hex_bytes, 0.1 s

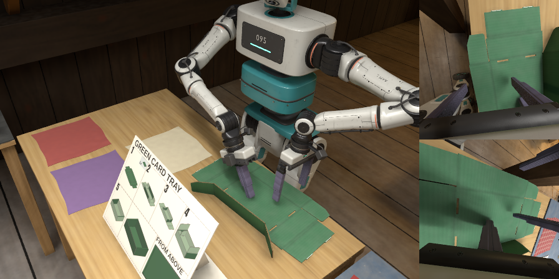R 136 903 918, 31 87 -38, 56 -49 -66, 0. L 269 886 923, -8 99 -6, -76 -10 -64, 128. Base. Camera 920, 0 59 81, 100 0 0

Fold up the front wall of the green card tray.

80E8047FF800800800FF8800800800800800800002800800800
